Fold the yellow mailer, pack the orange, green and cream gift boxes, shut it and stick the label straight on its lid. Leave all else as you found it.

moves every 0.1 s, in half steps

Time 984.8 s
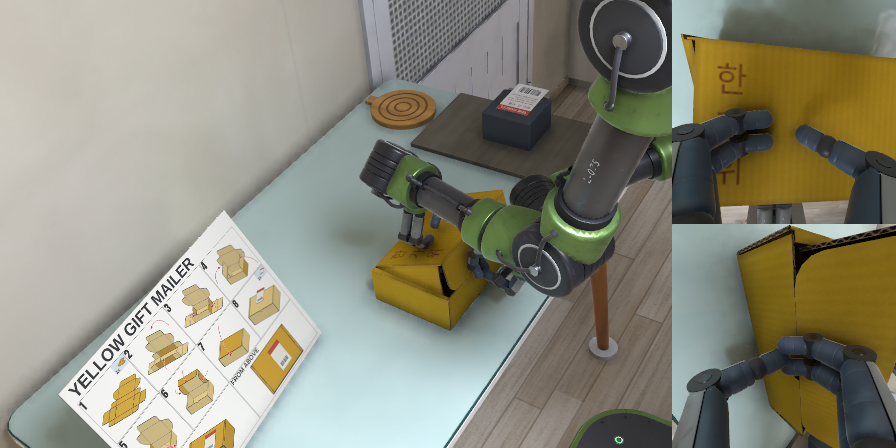C540 R528759507443570544445428543000t500496628i512503630m488503630e631687511 L508747524508600506561491579020t500519629i512481631m488483629e547684441

R509492493t500499500 L536524472
R517486486 L537534470m500496504
R520480482 L536544472m500495506
R524476480 L534552475m500493508
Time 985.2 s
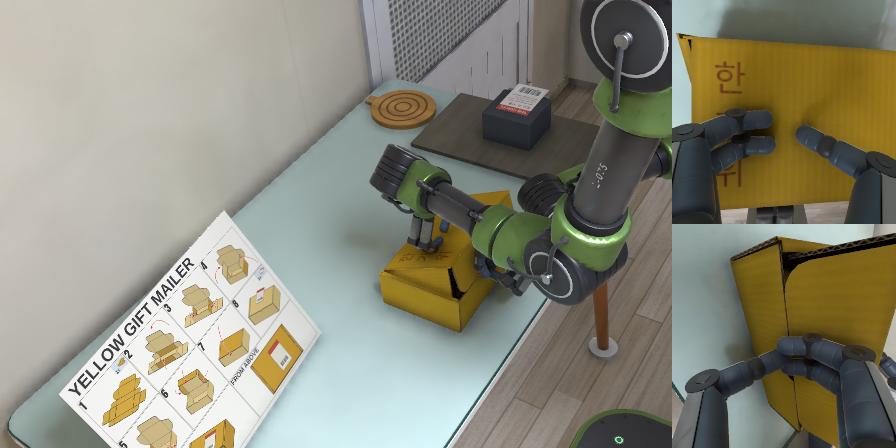C540 R531756505443569544445428542000t500495628i512502629m488503630e633687512 L512748521508600506561491579019t500520629i512481631m488486624e550685438

R528472479 L530560477m500492511
R528470479 L524568478i500501499m500492508
R521478484 L524572478498498498500t500498500i500503499m500495507
R498502502500500500500 L500500500500500500500t500495499i500505498m500497507
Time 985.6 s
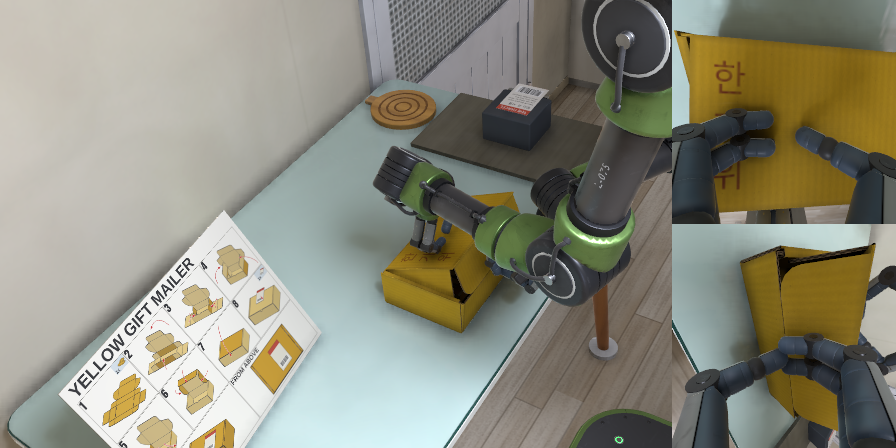C540 R535752502443569544445428542000t500495628i512504630m488504630e637686514 L513749521507600505561491579018t500519626i512483630m488486621e551685437

Lt500494499i500506497m500499507
L493494507i500504498
Rt500501501 L496494502t500496499m500503500
Rt500501500m500500499 Lm500504500
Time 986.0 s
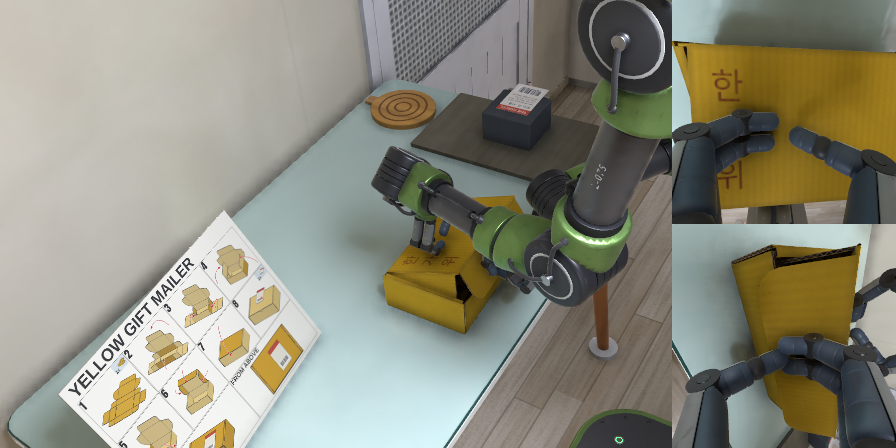C540 R534753503443569544445428542000t500495628i512504630m488504630e636687513 L512749521508600505561491579009t500513625i512487628m488485628e551685437

Lt500506504i500495502m500497502
R514500501500496500500m500499500 L502488504500496500500
R528502501500492498500i500499500m500499500 L501478508500490500500i500495502
R532502501i500499500 L493476513500490500500m500498501
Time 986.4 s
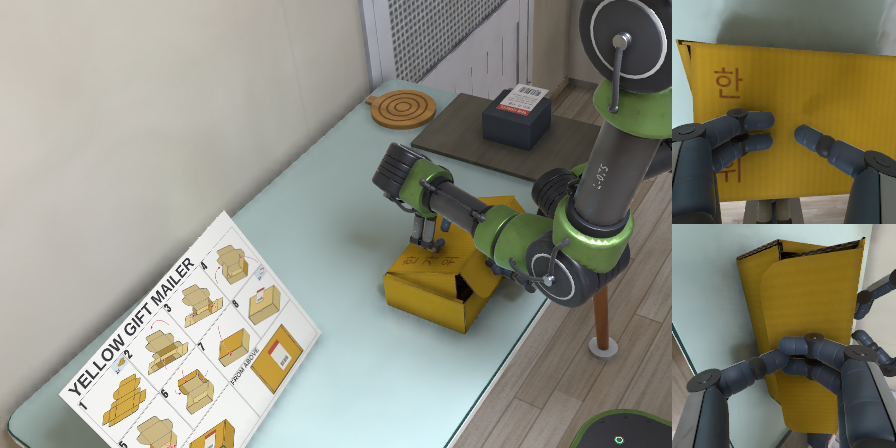C540 R536753503442570542444428541000t500495628i512504630m488504630e638687514 L512747522508600506559491580019t500519629i512483630m488483630e551685437

R524502498 L485484515i500499501
L485492511
hold
Rt500502499i500498499m500498499
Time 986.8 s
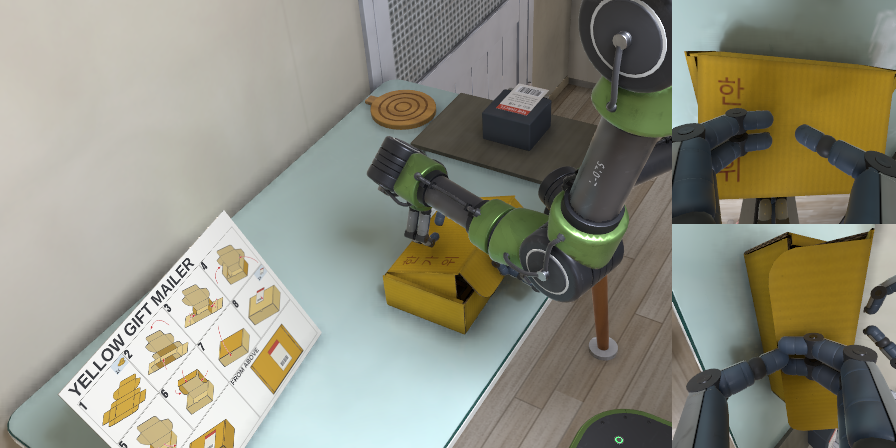C540 R538754503442570542443428541000t500495628i512504630m488504630e641686515 L510745524508600506557491581020t500519629i512482631m488482630e549685439

Rt500508495i500493496m500493496
Rt500514490i500489493m500488493
Rt500512491m500490493
Rt500506497i500495497m500495497
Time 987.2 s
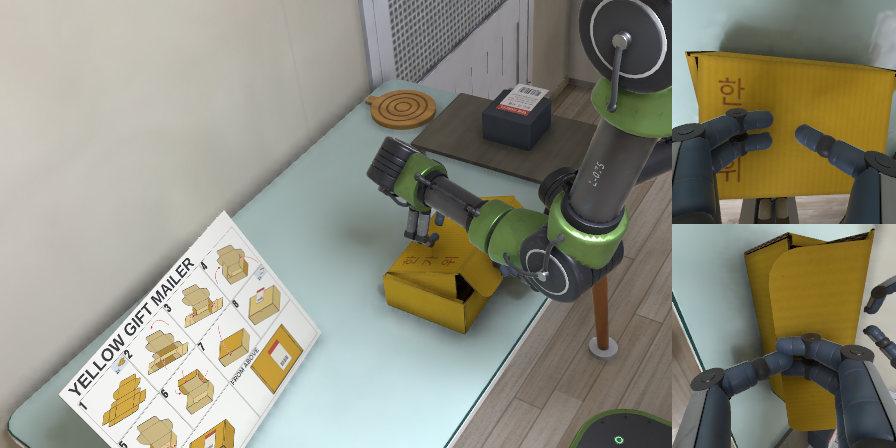C540 R538754503442570542443428541000t500499626i512502629m488501629e641686515 L510745524507600506557491581020t500519629i512482631m488482630e549685439

Rt500502500i500498499m500498499
Ri500497499m500497499
Ri500497499m500497499
Rt500501499i500498499m500498499 L500500502
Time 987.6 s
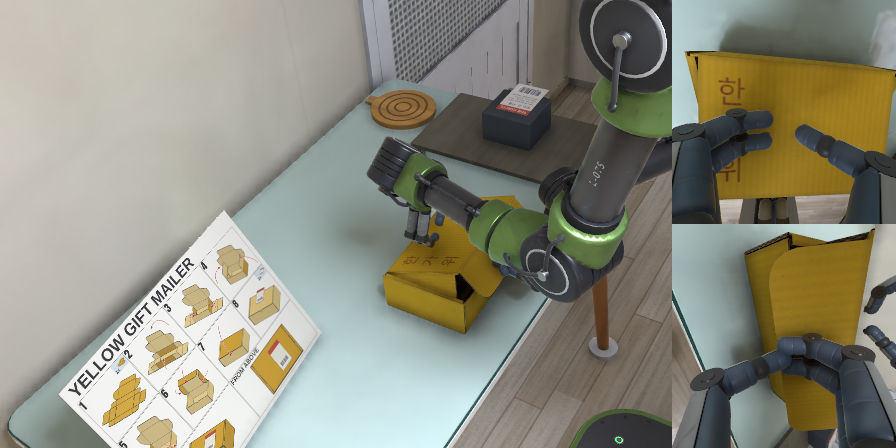C540 R538754503442570542443428541000t500498627i512503630m488502630e641686515 L510745524507600506557491581020t500519629i512482631m488482630e549685439

Rt500500501i500499499m500500499 L481506514
Rt500499501i500501500 L457514532
R500492500t500499500 L434520547
R498480500t500501499i500498499m500498499 L427524551
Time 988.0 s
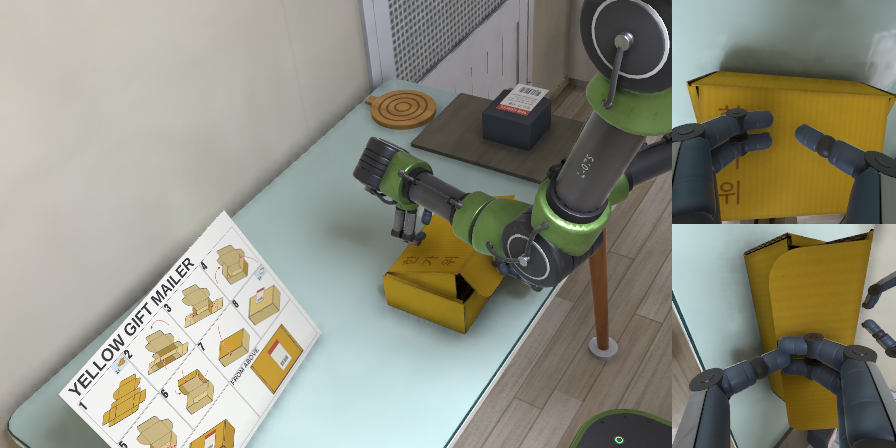C540 R538753503442570542443428540000t500497628i512504630m488504630e641686515 L503748529508600506557491581020t500519629i512482631m488482630e544682444

R494468503t500506496i500494497m500494497 L430532549
R494462505t500509494i500492495m500492495 L442542542
R492458505t500506497i500494497m500495497 L462560526
R493460507t500501500i500498499m500498499 L487574507
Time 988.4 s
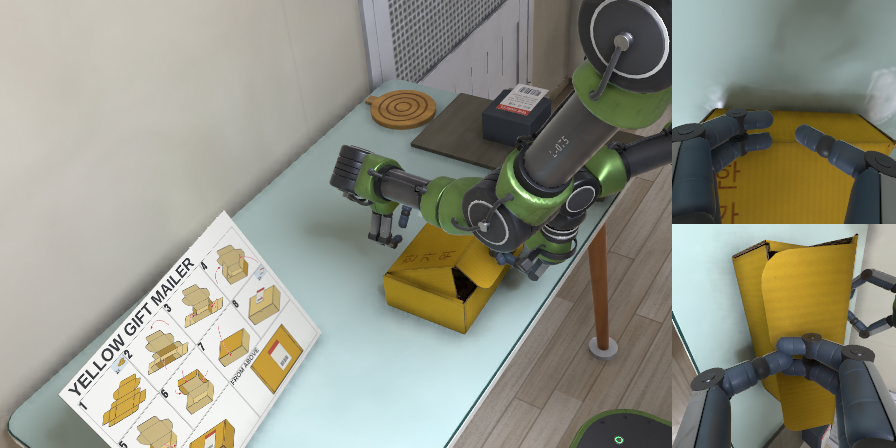C540 R537747504442570542443428541000t500499627i512502630m488502630e641686515 L493756536508600506557491581020t500519629i512482631m488482630e533676456

R492470505i500499499m500499499 L504570496
Rt500499501i500499500m500500499 L509552493
Rt500501500i500498499m500499499 L506528495
Rt500501499i500499499
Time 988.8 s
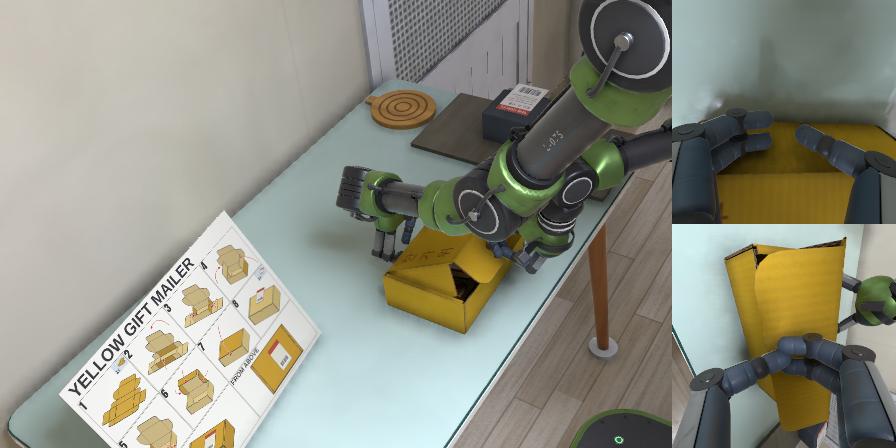C540 R536744504442570542443428541000t500497628i512503630m488503630e640686515 L494765535508600506557491581020t500519629i512482631m488482630e531673459

Rt500500499m500499499
Rt500498501i500501500m500500499
Rt500497501m500501500
Rt500498501
hold
Rt500503498i500497498m500497498
R504502498t500509494i500493495m500492495 L506498497
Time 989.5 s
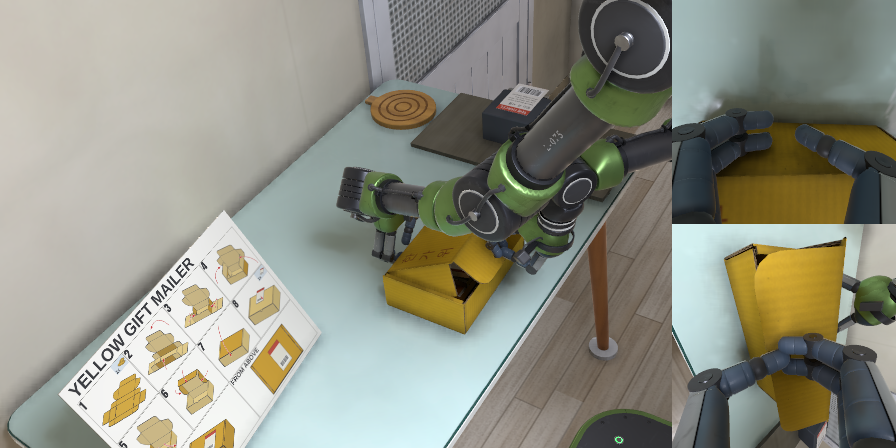C540 R536744504442570542443428541000t500497627i512503630m488503630e640686515 L494765535507600506557491581020t500519629i512482631m488482630e530673459

R504506498t500513490i500489493m500489493 L508498497
R500514500t500510493i500491495m500491495
R491522507t500505497i500494497m500494497
R485524511t500503499i500496498m500496498
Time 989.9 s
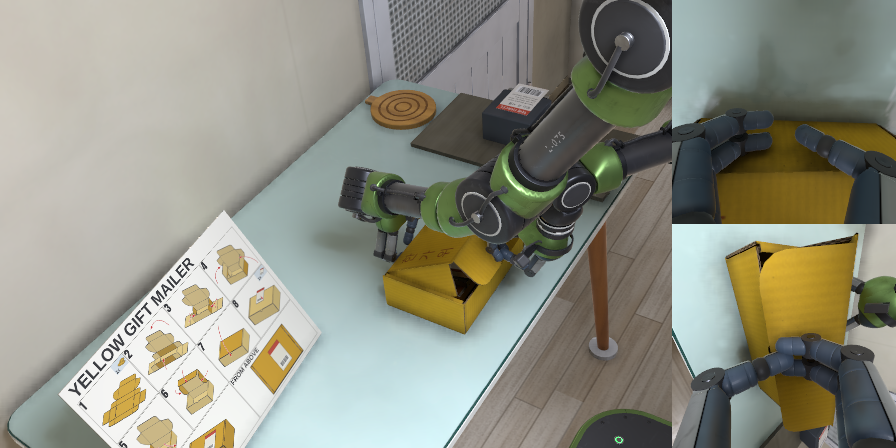C540 R535747505442570542443428540000t500499626i512502629m488502629e640686515 L495765535507600506557491581020t500519629i512482631m488482630e531674458

R481518514t500502500i500497499m500497499
R481512512
R483506512t500500501i500499499m500499499
R485506511t500497501i500501500m500501500
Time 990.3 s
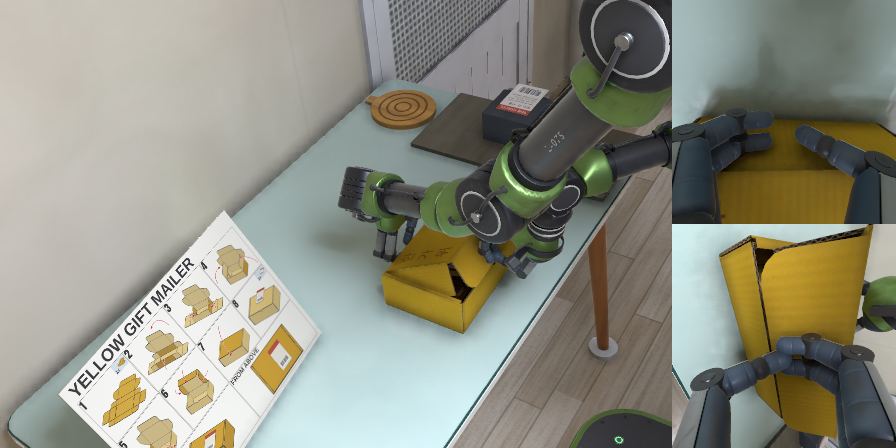C540 R532749507442570542443428540000t500498627i512502630m488502630e638687513 L494765535507600506557491581020t500519629i512482631m488482630e531674458

R487506509i500502501m500502501
R491506507t500497501i500502501 L504500498
R494504505
hold
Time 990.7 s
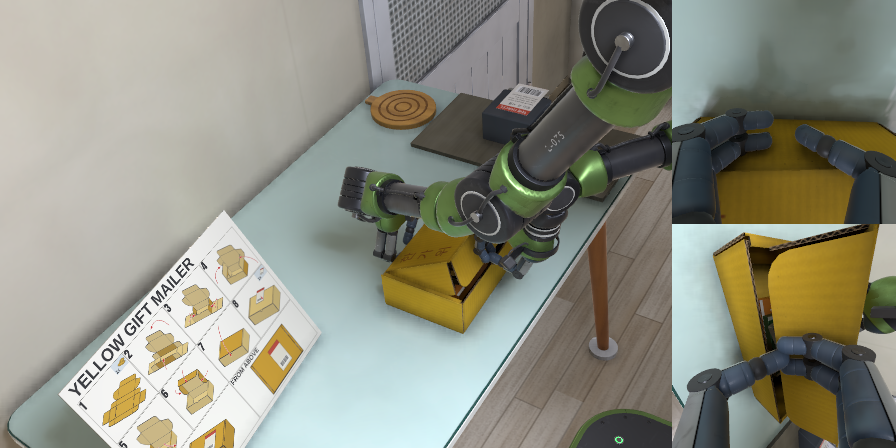C540 R531750508442570542443428540000t500496627i512503630m488503630e637687513 L494765535507600506558491581020t500519629i512482631m488482630e531674458

R498500502500500500500
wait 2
Rm500502500
hold
R500502500i500502500
Lm500499501
R500510500
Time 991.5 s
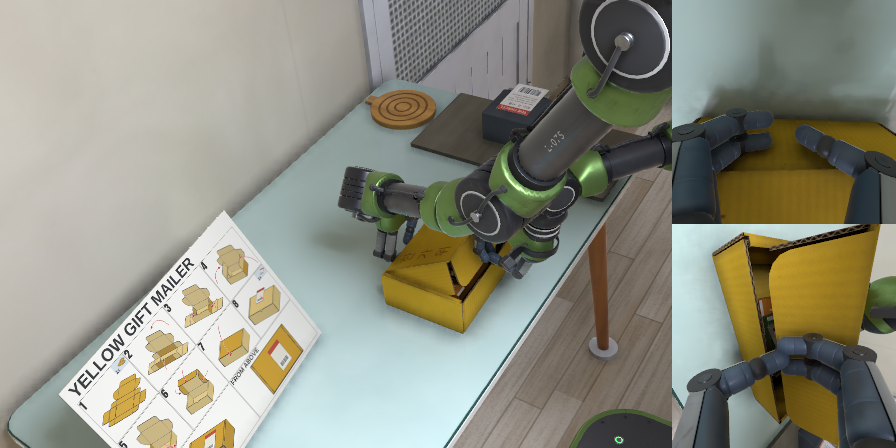C540 R531750508441569542444428540000t500496627i512503630m488503630e637687513 L494765535507600506558491581020t500519629i512482631m488482631e531674459

R502516500t500499500
R502524498
R504528498
R506530497t500498501
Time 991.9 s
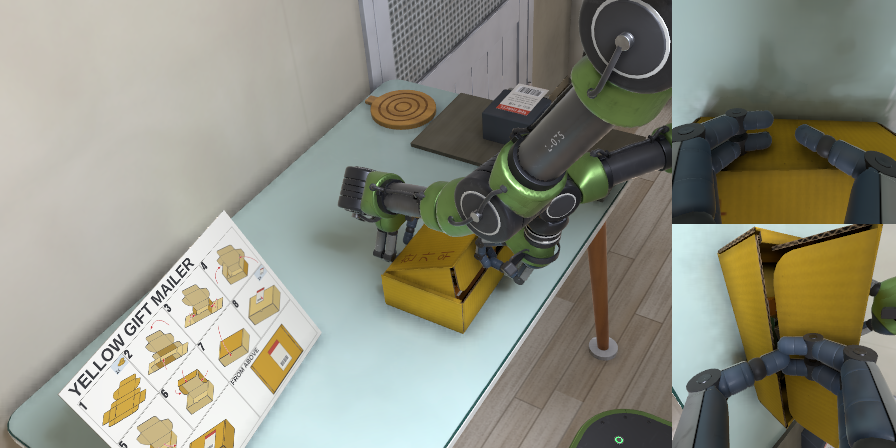C540 R531753508441569542444428540000t500496627i512503629m488504630e636687513 L495765535507600506558491581020t500519629i512482631m488482631e531674459

R506528497
R506524495 Lm500500499
R504520496
hold
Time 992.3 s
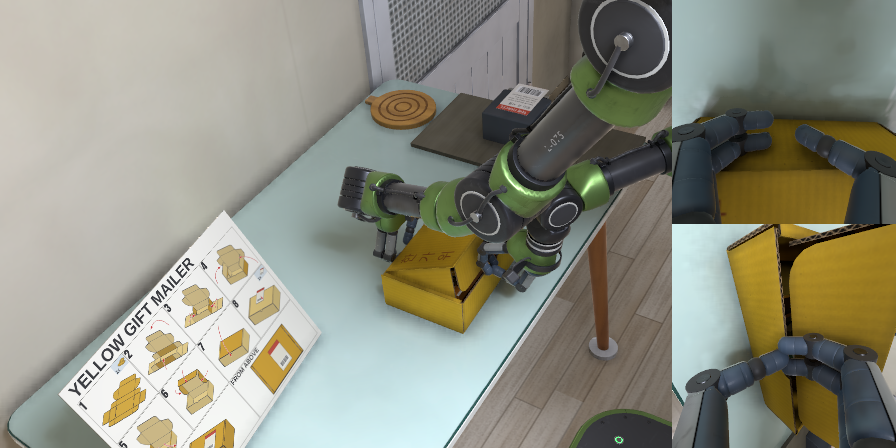C540 R532757507441569542444428540000t500495627i512504630m488504630e636687513 L494765535507600506558491581020t500519629i512482631m488482630e531674458

hold
Ri500501501
Rm500500501
hold
Lm500500501
R498504502t500500501m500500499
R494508503 L504492498
L502466498
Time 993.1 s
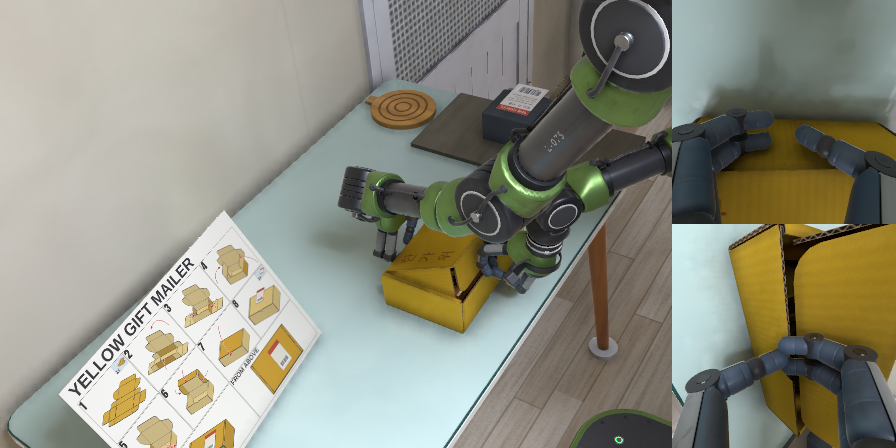C540 R532758507441569542443428540000t500495627i512504630m488504630e636687513 L495765535507600506558491581020t500519629i512482631m488482631e531674458

R496504502 L504438498
Rm500499500 L515422489
Ri500500501 L530420479m500501499
L545430468
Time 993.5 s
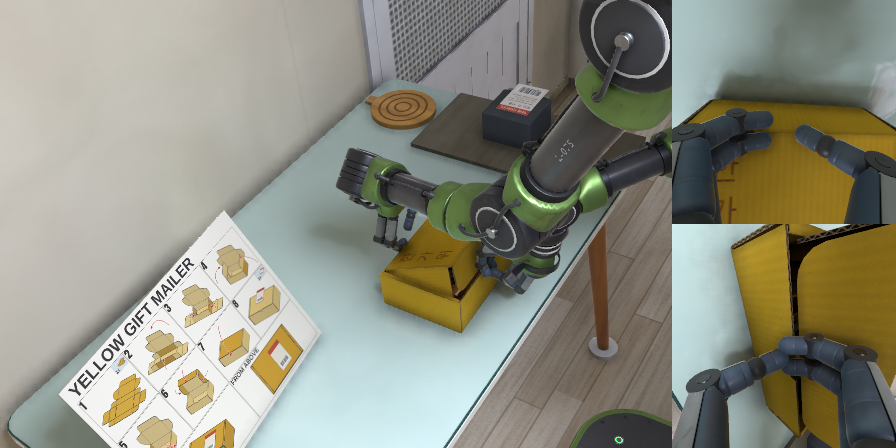C540 R531759508441569542444428540000t500495628i512504630m488504630e635687513 L496754534507600506557491581020t500519629i512482631m488482631e537678452

L554442461
L564466454
Rt500501500 L564488454
L547500467
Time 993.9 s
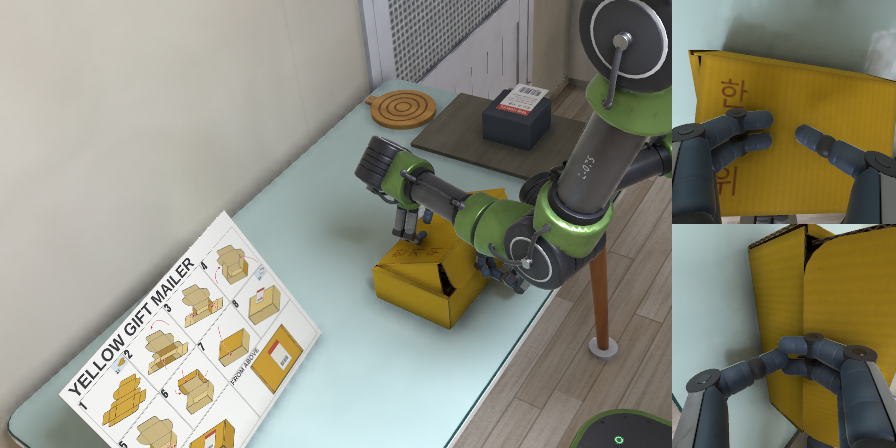C540 R531759508442569542443428540000t500495628i512504631m488504630e635687512 L506747527507600506557491581020t500519629i512482631m488482631e546683442

Ri500499499
R500500500 Lm500499501
hold
hold
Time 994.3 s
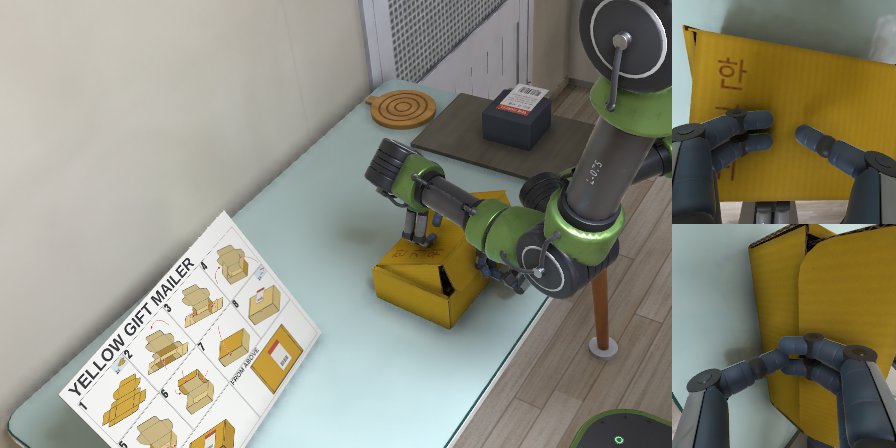C540 R531759508442570542443428540000t500496628i512504630m488503630e635687512 L509747525507600506557491581019t500519629i512482631m488483630e548684440

L502502498m500498502
hold
Rt500499500
Rt500499500 Lm500497502
R500494498500502500500t500500501 L502498498t500503500i500497500m500493502
R498482498500506500500t500501500 L500488500
R494468497500508500500i500498499 L498480502502502500500t500506500i500494500m500489502
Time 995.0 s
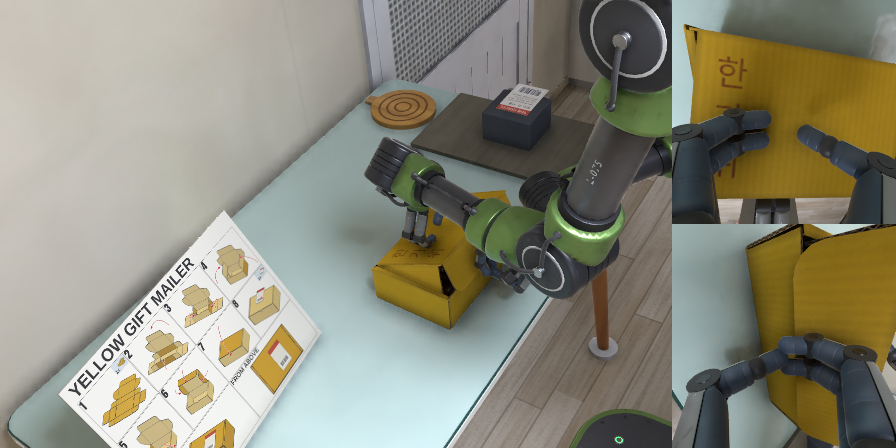C540 R531757508442569543444428541000t500495628i512504630m488503630e635687512 L509746525508600506557491581025t500521629i512480631m488478631e548684440

R494458497500508500500i500499500 L495472507504504502500t500506500i500494500m500490501
R496456496500506500500 L491474511508508501500t500506500i500494500m500491500
R500456496 L488480517514512503500t500507500i500493500m500494499
R504462496500502500500 L486488519518516502500t500506500i500494500m500497499
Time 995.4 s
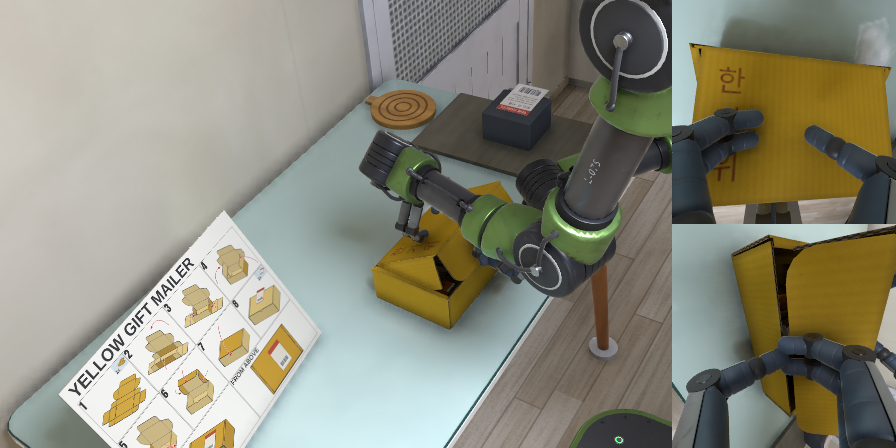C540 R530750507444570545446428543000t500495628i512503630m488503630e635687512 L507742527507599511562487578041t500529629i512472631m488469631e547684441

L486496521520518502500t500508503i500492503m500496502
R504488498 L486500523522520502500t500506504i500493504m500496504
L486502523522520504500t500508508i500493507m500494507
L486504523524520504500t500506508i500493508m500494508
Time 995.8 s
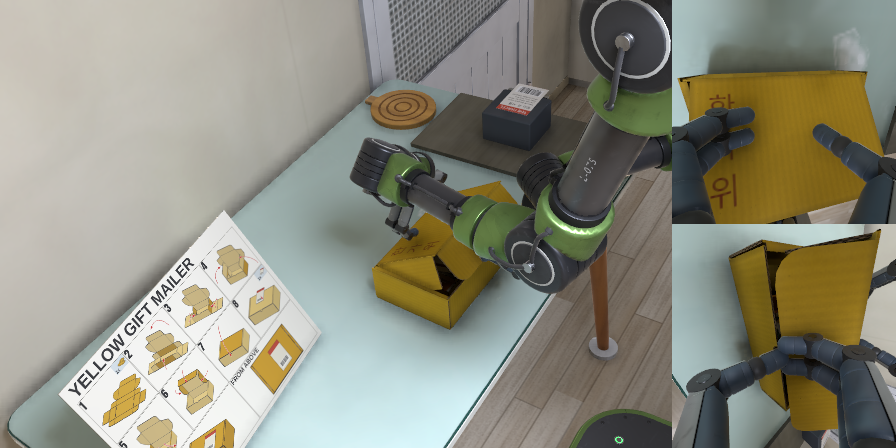C540 R531748507444570545446428544000t500495628i512503630m488503630e635687513 L505742531507597523570479568057t500538635i512464636m488463636e545683442

R500500500 L486504521524520504500t500504509i500496508m500497508
L486504523524520502500t500505507i500495507m500495507
L486504523522520502500t500507506i500494506m500494506
L486504523522520502500i500494504m500494504
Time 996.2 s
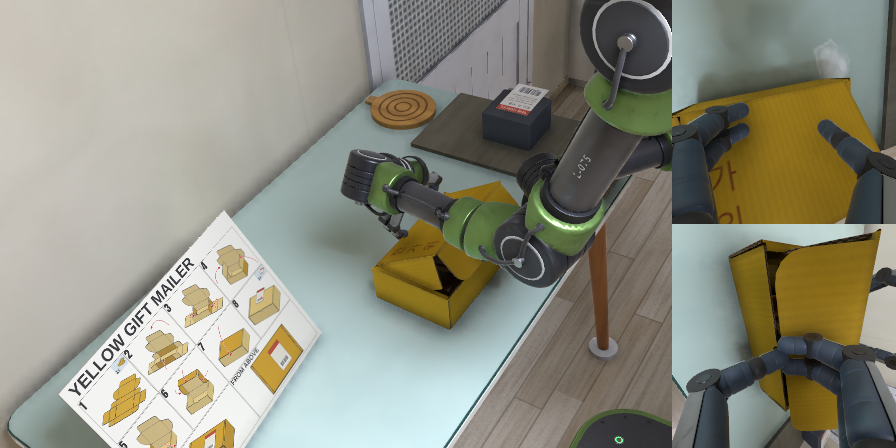C540 R531748507444570545446428543000t500495628i512503630m488503630e635687513 L502743535509594534577472557069t500544643i512457644m488457644e542682444

L486504521522520504500t500507502i500493502m500493502
L486504521522520504500
L486508521522520504500t500507500i500493500m500493500
L486510521522518502500t500505500i500495500m500495500
